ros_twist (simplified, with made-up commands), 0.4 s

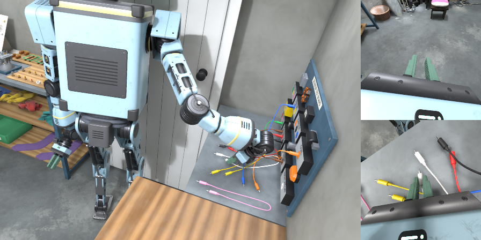R -195 -606 816, 28 44 -85, 85 -53 0, 10. L -120 326 504, -80 26 -55, 42 89 -20, 22. Base. Camera -1047 -377 1598, 82 2 -58, 10 -99 11

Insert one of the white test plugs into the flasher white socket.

right_twist: {linear: {x: 0.000, y: 0.000, z: 0.010}, angular: {x: 0.00, y: 0.00, z: 0.00}}
right_gripper: {position: 0.000}
left_twist: {linear: {x: 0.000, y: 0.000, z: 0.000}, angular: {x: 0.00, y: 0.00, z: 0.00}}
left_gripper: {position: 0.022}
cmd_vel: {linear: {x: 0.000, y: 0.000}, angular: {z: 0.000}}
